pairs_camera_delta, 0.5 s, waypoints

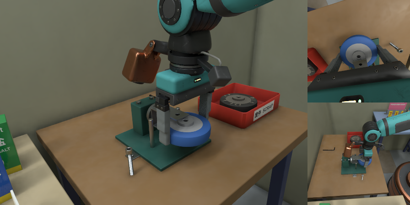R 63 49 472, 2 90 43, -77 29 -56, 99. Camera 296, -6 -92 -39

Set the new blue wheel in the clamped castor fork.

position x=-13 y=-6 z=+16 rotation rx=-2.8 ry=+0.9 rz=-1.9 grip=-10
